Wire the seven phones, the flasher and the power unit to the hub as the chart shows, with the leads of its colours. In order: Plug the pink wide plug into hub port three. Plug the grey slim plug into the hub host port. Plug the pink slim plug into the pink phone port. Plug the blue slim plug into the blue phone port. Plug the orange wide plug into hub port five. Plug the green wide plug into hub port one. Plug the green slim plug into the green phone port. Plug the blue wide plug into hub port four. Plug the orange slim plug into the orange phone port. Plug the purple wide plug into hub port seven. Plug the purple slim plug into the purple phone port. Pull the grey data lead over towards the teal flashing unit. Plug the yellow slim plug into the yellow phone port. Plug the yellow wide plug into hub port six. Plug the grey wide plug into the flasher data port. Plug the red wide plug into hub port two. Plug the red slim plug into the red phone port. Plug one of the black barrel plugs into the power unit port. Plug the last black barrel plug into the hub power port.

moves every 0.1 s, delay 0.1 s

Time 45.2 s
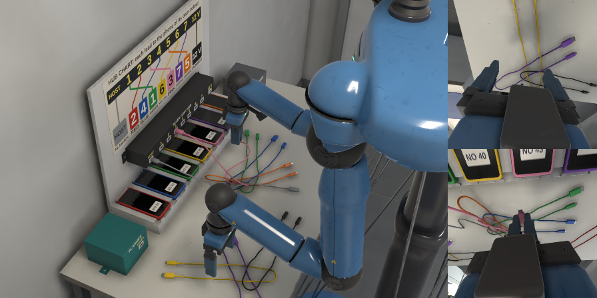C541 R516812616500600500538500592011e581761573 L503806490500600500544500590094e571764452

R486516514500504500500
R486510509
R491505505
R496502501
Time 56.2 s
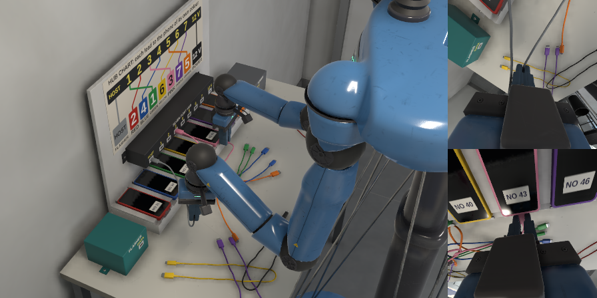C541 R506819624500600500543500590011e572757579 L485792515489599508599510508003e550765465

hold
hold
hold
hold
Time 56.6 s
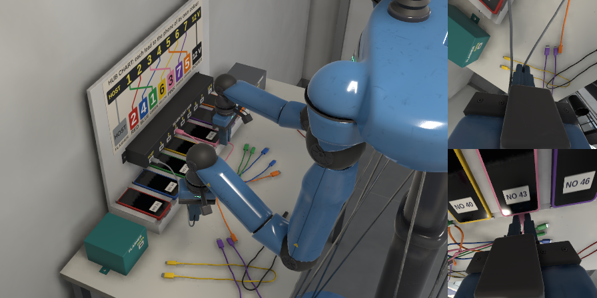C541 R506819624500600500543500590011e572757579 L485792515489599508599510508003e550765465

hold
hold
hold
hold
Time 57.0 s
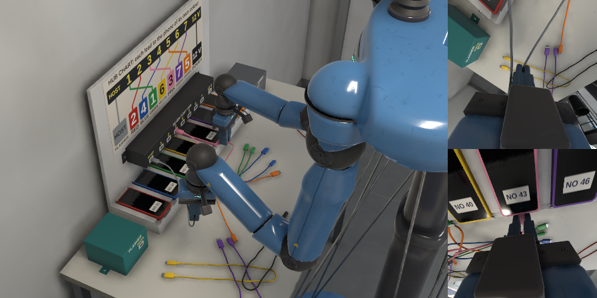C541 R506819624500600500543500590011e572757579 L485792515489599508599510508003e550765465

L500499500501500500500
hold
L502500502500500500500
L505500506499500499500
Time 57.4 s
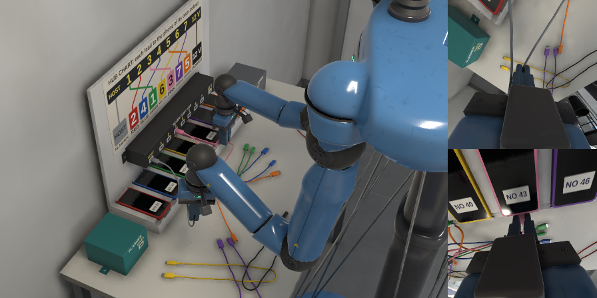C541 R506819624500600500543500590011e572757579 L485792515489599509599510508003e550765465

L509500513500500500500
L513500519502500502500
L516501522502500501500
L518501523500500498500
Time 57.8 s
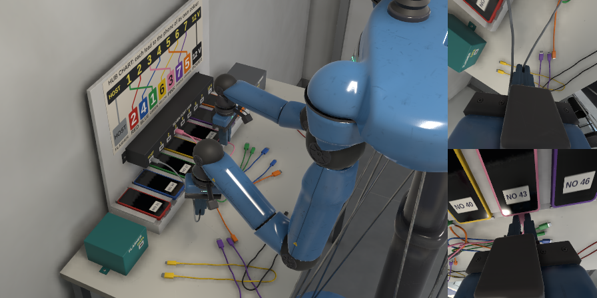C541 R506819624500600500543500590011e572757579 L490793523488599510599511508003e551765466

L518501524498500496500
L518501524497500496500
L518499524500500498500
L518496524504500500500
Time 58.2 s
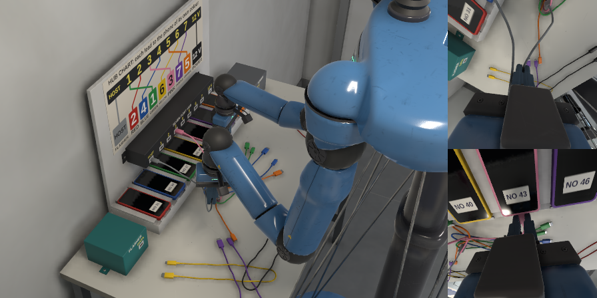C541 R506819624500600500543500590011e572757579 L498793534493599507599507508003e548764471

L519493523505500501500
L519490522503500500500
L519489521504501500500
L519489522506501502500
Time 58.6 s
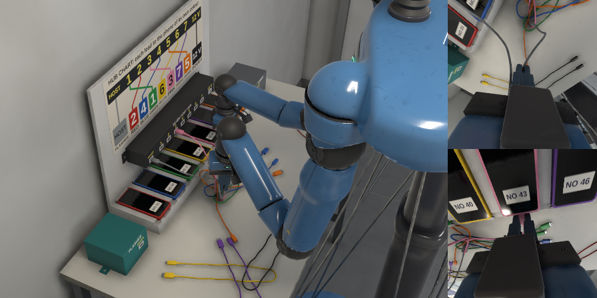C541 R506819624500600500543500590011e572757579 L506790543492599512599507508003e549764473

L519489522506500501500
L520488521
L519487520504500500500
L517486519507500501500
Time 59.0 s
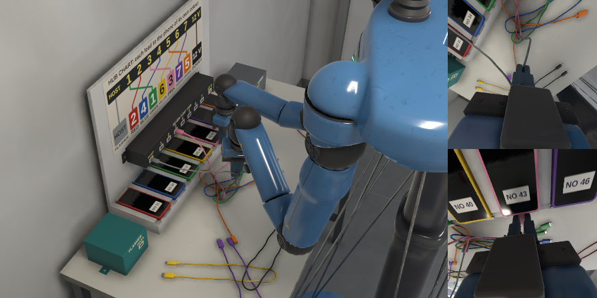C541 R506819624500600500543500590011e572757579 L515784554490597520599508508003e550764477

L514482517509499501500
L510477513509499501500
L506473509509498502500
L504471507509498502500
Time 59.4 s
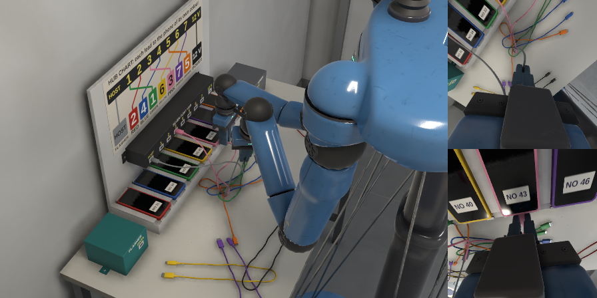C541 R506819624500600500543500590011e572757579 L519776559488594532599509511003e551764478

L503470507509498501500
L503469506509498501500
L504470506509498502500
L504471506509498502500
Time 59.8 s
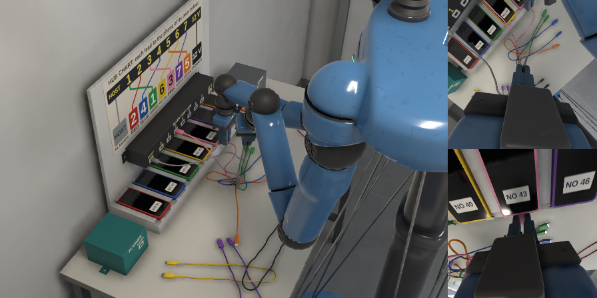C541 R506819624500600500543500590011e572757579 L521761563484588545598510516003e550763480

L503477504507498500500
L502485502
L501493501
hold
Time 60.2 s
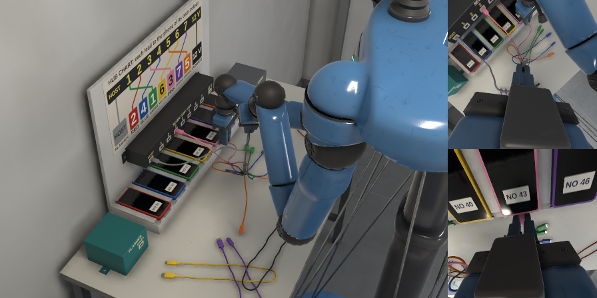C541 R506819624500600500543500590011e572757579 L522754564483585550598509519003e550762483

hold
L500499500
L500500500
L500504499498500499500
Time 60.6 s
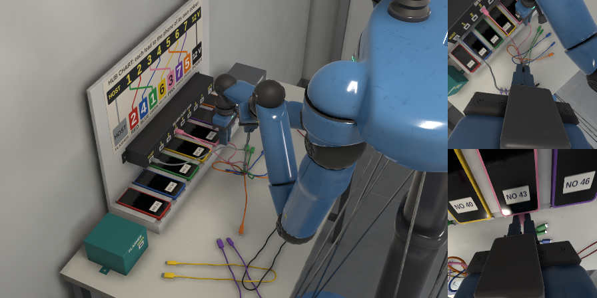C541 R506819624500600500543500590011e572757579 L522754564483585550598509519003e550762483

L500509499496500499500
L499515500496500499500
L498520499495499498500
L497523499495499498500
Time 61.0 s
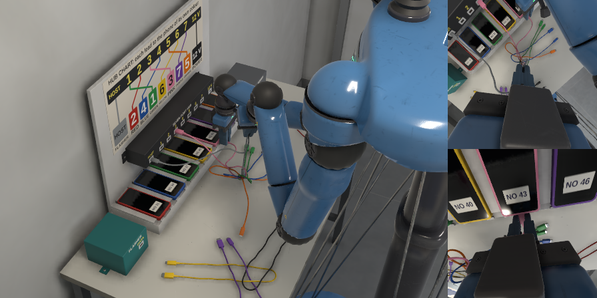C541 R506819624500600500543500590011e572757579 L521760564485588544598507519003e550762482

L497524499494500498500
L498525497490500497500
L498524497489500496500
L498524498491500497500
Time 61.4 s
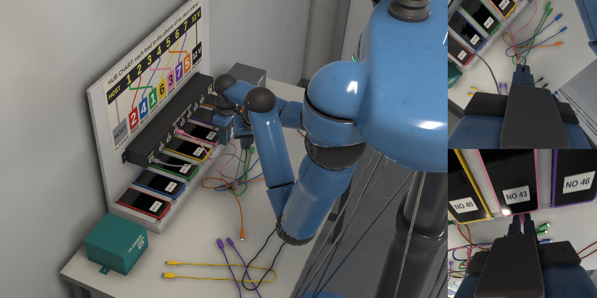C541 R506819624500600500543500590011e572757579 L520772563489594532598505518003e549762483

L497523498493501499500
L495521496493501499500
L492519493493501498500
L489517491495502500500
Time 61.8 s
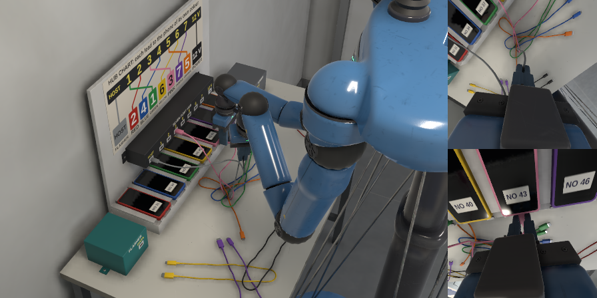C541 R506819624500600500543500590011e572757579 L517782561492597521599504516003e548762483

L487516490497502501500
L486516488495502499500
L486515487492502498500
L486514487491502497500
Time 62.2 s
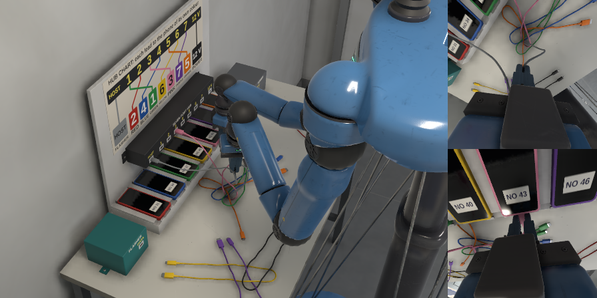C541 R506819624500600500543500590011e572757579 L511789556494599513599504512003e547762482

L486514487493503497500
L486515487496503499500
L485514487497502500500
L486512485496501498500
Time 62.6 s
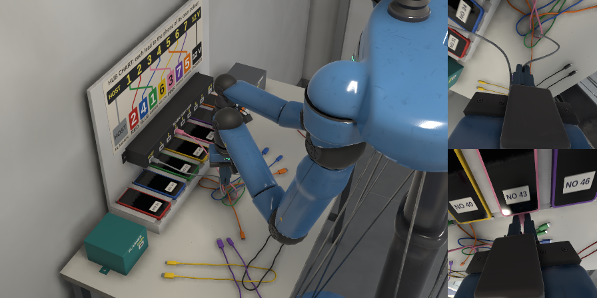C541 R506819624500600500543500590011e572757579 L504796550497600505600502508003e544762482

L486510484495500497500
L485509484496500499500
L485508485
L486505486500499500500
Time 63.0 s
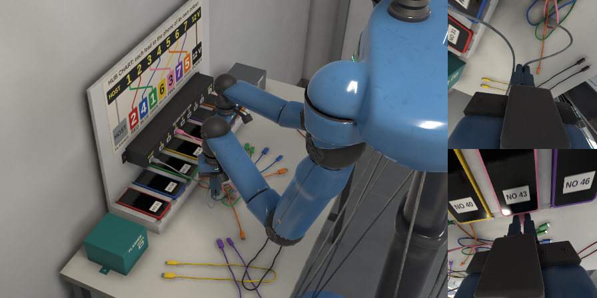C541 R506819624500600500543500590011e572757579 L497800543500600500600500507003e543762480

L487501486501498501500
L488493488504497503500
L490485491506495505500
L492481492507494506500
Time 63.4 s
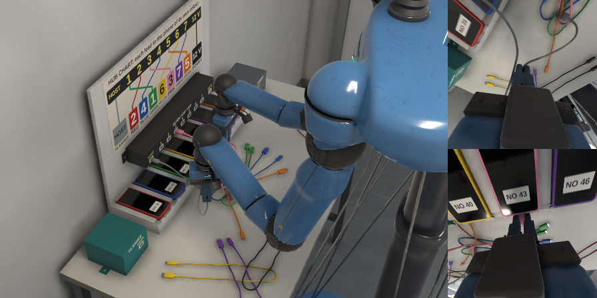C541 R506819624500600500543500590011e572757579 L492797538496600505599503513003e543763476

L492479492507494506500
L492478492507494506500
L492478492506494505500
L492479491503493502500
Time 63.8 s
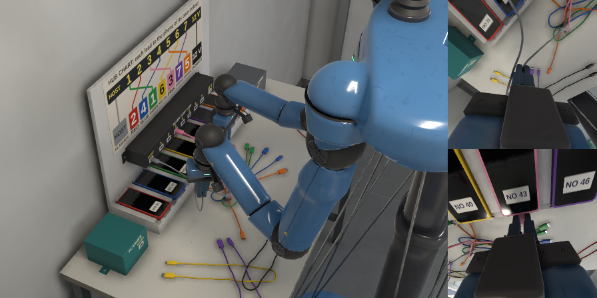C541 R506819624500600500543500590011e572757579 L488788534486598515597510523003e546764472

L493480491502493501500
L493480492503494503500
L493481493505495505500
L495486496506497506500
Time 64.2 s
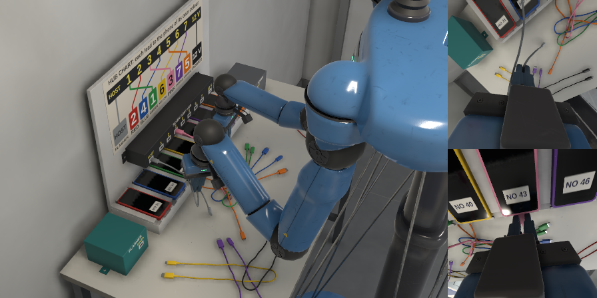C541 R506819624500600500543500590011e572757579 L485779531480596519594513532003e545764472

L496492498506498505500
L498496499503499503500
hold
L501500500500500500500
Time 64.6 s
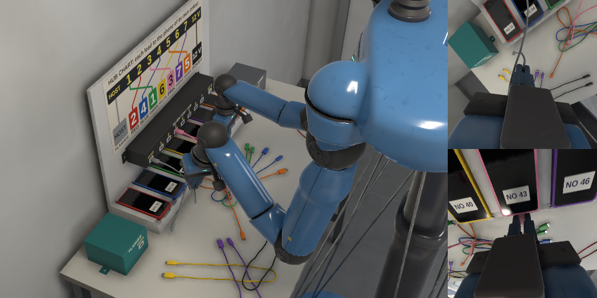C541 R506819624500600500543500590011e572757579 L484777530475594524592516535003e547765470

hold
hold
hold
hold
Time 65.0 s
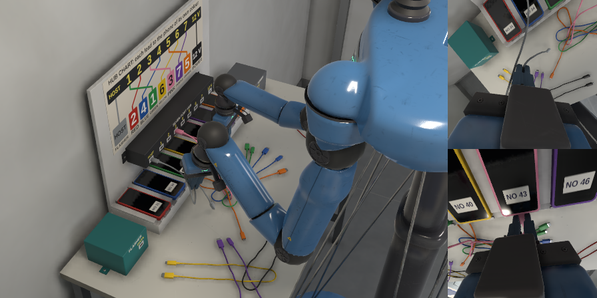C541 R506819624500600500543500590011e572757579 L484777530475594524592515535003e547765469

hold
hold
hold
hold
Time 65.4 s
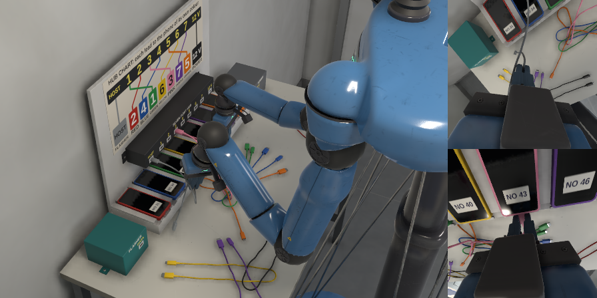C541 R506819624500600500543500590011e572757579 L484777530476594523592515535003e547765469

hold
hold
hold
hold
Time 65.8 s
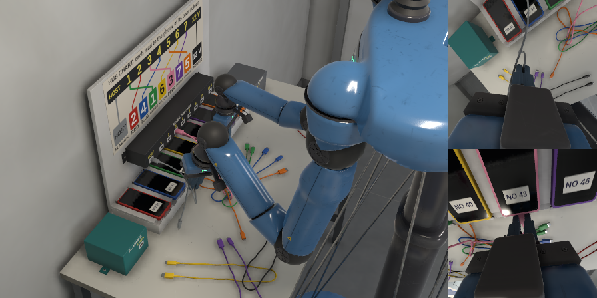C541 R506819624500600500543500590011e572757579 L484777530476594523592515535003e547765470

hold
hold
R501500500500500500512
hold
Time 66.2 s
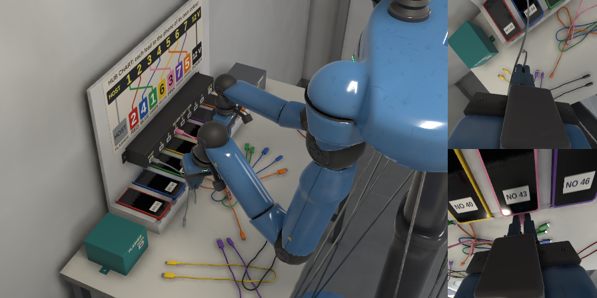C541 R506819624500600500543500590011e572757579 L484777530476594524592515535003e547765470

hold
hold
R501499500
hold
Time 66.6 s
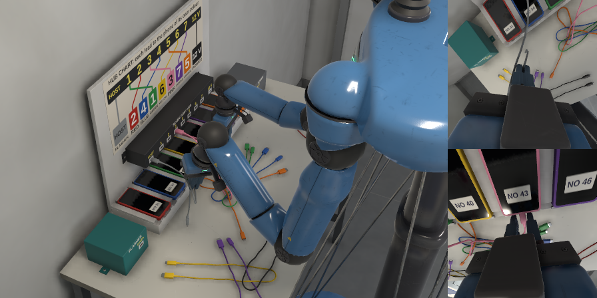C541 R506819624499600500542500591023e572757579 L484777530475594524592515535003e547765469

R502498502 L499498499502500502500
R503495501 L497496496504500504500
R507490500 L495493490504500504500
R512485496500503500500 L492490483502499504500
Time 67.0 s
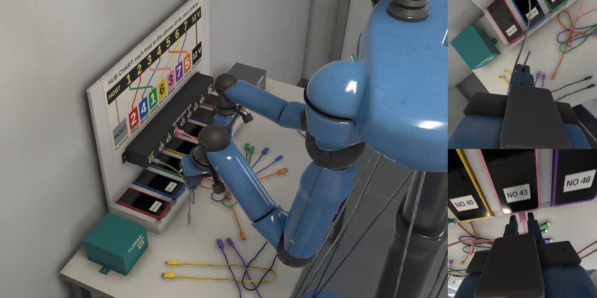C541 R507817624500600500543500590023e573757578 L482775528472592528592518535003e549765467

R516486494500508500500 L489488478500499503500
R521490493500515499500 L488487475499499503500
R525495494500523499500 L487487475499499503500
R527499496500529500500 L487488475498499503500
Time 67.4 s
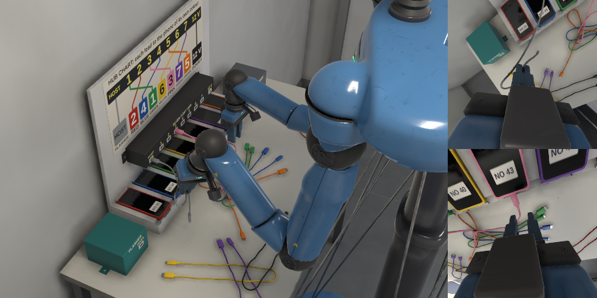C541 R517813621500600500562500578023e581761574 L477770517467590527590522537003e549765465

R528501497500532500500 L488488475497499503500
R528502496500533500500 L489488476496499503500
R527502496500533500500 L490490481497499504500
R527502497500533500500 L492493487499499505500
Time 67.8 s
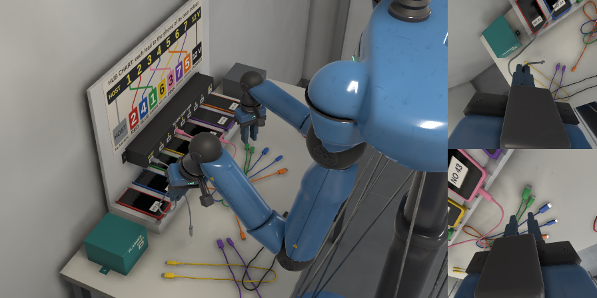C541 R529813620500600500593500538023e590764569 L472765507462590523589528537003e547765465

R527502497500534499500 L495496492499500504500
R527502496500533499500 L499498497499500502500
R527502496500533500503 L500499500
R527502497500534500500
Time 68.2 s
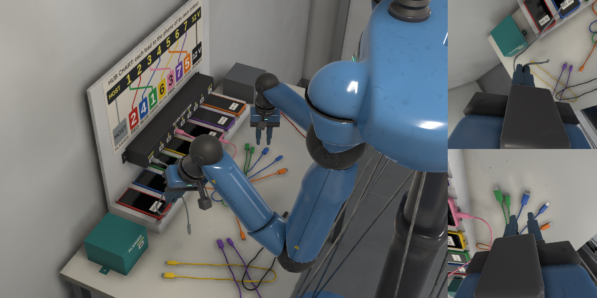C541 R541814618500600500599500487023e598765563 L471764505459588522587532537003e548765464

R527502497500532500500
R525501497500530500500
R520501497500525500500
R514501498500517500500
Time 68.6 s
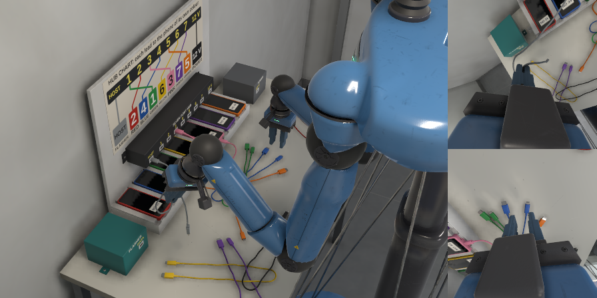C541 R552815617500600500583500444026e604766557 L471764505459588522587532537003e548765465

R508501499500510500500
hold
hold
hold
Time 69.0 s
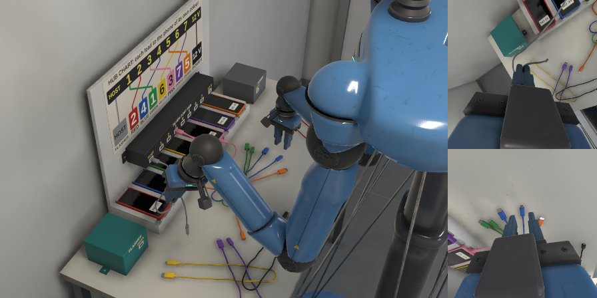C541 R554815617500600500578500437026e605766556 L471764505459588522587532537003e548765465

hold
hold
R499499500
hold
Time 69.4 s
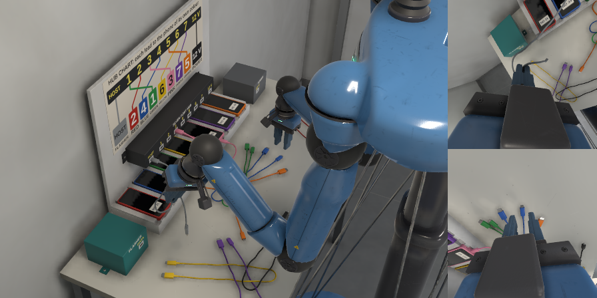C541 R554815617500600500578500437026e605766556 L471764505459588522587532537003e548765465

hold
hold
R499505498500502500500
R497511496500503500500
R496518495500505500500
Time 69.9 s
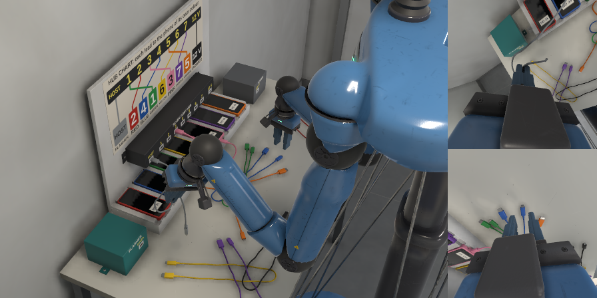C541 R553817616500600500577500436026e605766556 L471764505459588522587532537003e548765465

R495523494500506500500
R496523495500505500500
R497518497
R499512499500501500500
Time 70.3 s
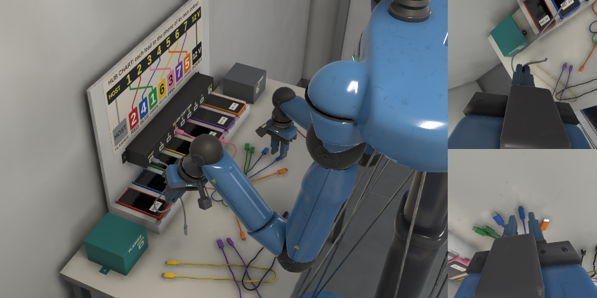C541 R551827614500600500572500430026e606766555 L471764505459588522587532537003e548765465

R500507500
R500503500
hold
hold
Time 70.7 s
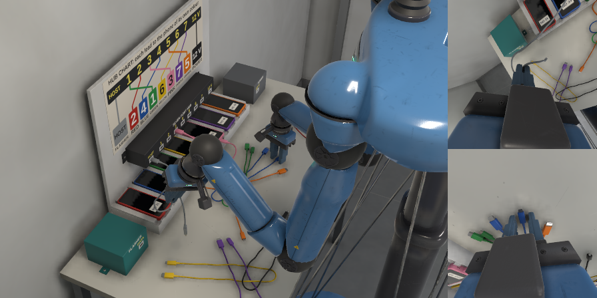C541 R551829614500600500571500430026e605766556 L471764505459588522587532537003e548765465

R500499500500500500474
hold
hold
hold
hold
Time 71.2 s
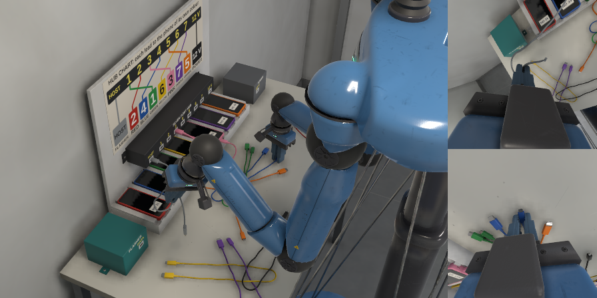C541 R551829614500600500571500430012e605766556 L471764505459588522587532537003e548765465

hold
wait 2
R500495500
R500489499500499500500
R497482497500497500500
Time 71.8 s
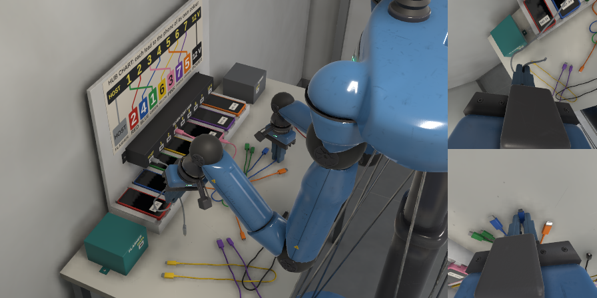C541 R551828614500600500571500430011e605766556 L471764505459588522587532537003e548765465

R492475492500493500500
R484475483500486500500
R476479473500479500500
R471486464499473500500
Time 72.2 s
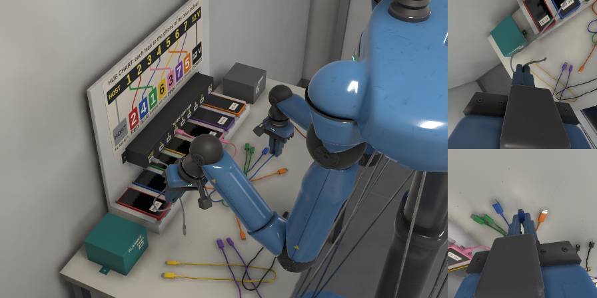C541 R546818608500600501582500443011e606766556 L471764505459588522587532537003e548765465

R468493458499470500500
R467497456499470500500
R467499455499469500500
R467499454499469500500
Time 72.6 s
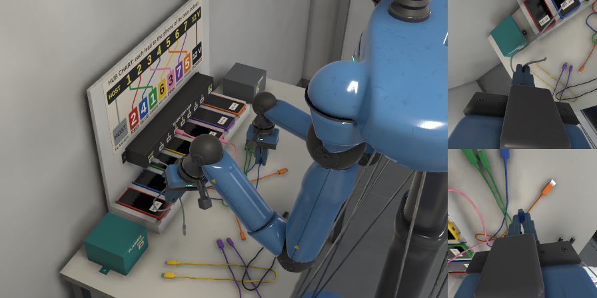C541 R532815590501600500599499485011e603766557 L471764505459588522587532537003e548765465

R467499454499469501500
R467499454499469501500
R467499455499469500500
R467499455499468500500
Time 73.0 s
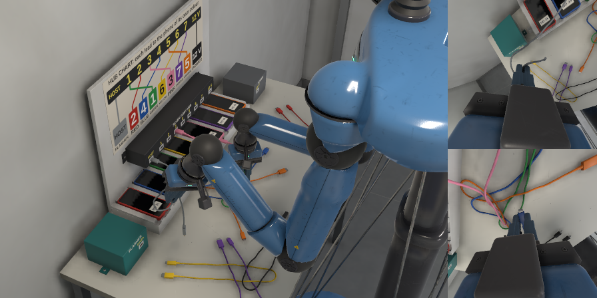C541 R519814572500600500596500526011e597765558 L471764505459588522587532537003e548765465

R466499457499469500500
R463500469500469501500
R460501484500469501500
R458503500499473500500
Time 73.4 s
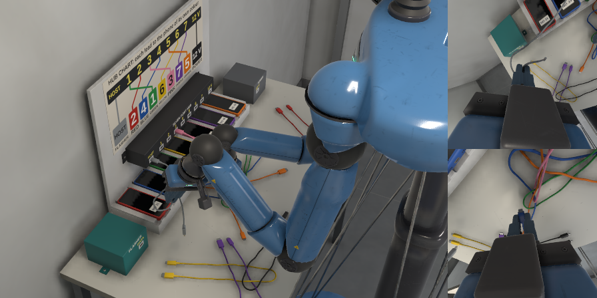C541 R501814553500600501568499573011e579762555 L471764505459588522587532537003e548765465

R459506513499478500500
R465508516500485501500
R473509513500492501500
R483507510
